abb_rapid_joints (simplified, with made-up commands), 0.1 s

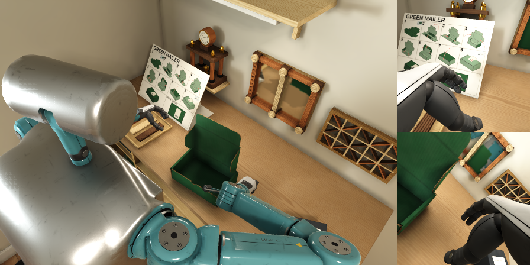R joints 84 57 -115 136 18 -73 99, 391 -207 159, 9 0 -100, 100 0 9, 68, tips 15 5 124, 21 88 125, 4 88 126. L joints 0 39 -7 110 32 -44 66, 492 287 139, 36 -60 -71, -86 -51 0, 64, tips 15 -7 124, 21 -86 125, 4 -86 125. Torso joints 443. Base. Camera -79 -398 1000, 53 44 -73, 64 -77 0
T_ROB_R: MoveAbsJ [83.9,56.7,-115.1,135.7,18.1,-73.2,98.9], v10, fine, tool0;
T_ROB_R: g_MoveTo 67.8;
T_ROB_R: Set_thumb [14.9,5.3,124.3];
T_ROB_R: Set_index [21.3,88.4,125.0];
T_ROB_R: Set_middle [4.2,87.7,125.6];
T_ROB_L: MoveAbsJ [0.2,38.5,-6.5,109.6,32.4,-43.8,66.0], v10, fine, tool0;
T_ROB_L: g_MoveTo 63.8;
T_ROB_L: Set_thumb [14.9,-7.3,124.3];
T_ROB_L: Set_index [21.2,-86.2,125.4];
T_ROB_L: Set_middle [3.9,-86.1,125.0];
Set_torso [443.0];
Set_base [0.0,0.0,0.0];

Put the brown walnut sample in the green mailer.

T_ROB_R: MoveAbsJ [83.9,56.5,-115.1,135.6,18.1,-73.3,98.9], v10, fine, tool0;
T_ROB_R: g_MoveTo 68.3;
T_ROB_R: Set_thumb [15.0,5.6,124.3];
T_ROB_R: Set_index [21.3,88.7,125.2];
T_ROB_R: Set_middle [4.3,87.2,125.5];
T_ROB_L: MoveAbsJ [0.3,34.7,-3.9,111.1,21.6,-52.1,71.4], v200, fine, tool0;
T_ROB_L: g_MoveTo 64.3;
T_ROB_L: Set_thumb [14.7,-7.7,124.3];
T_ROB_L: Set_index [21.2,-86.2,125.3];
T_ROB_L: Set_middle [4.0,-86.3,125.0];
Set_base [0.1,0.0,0.0];
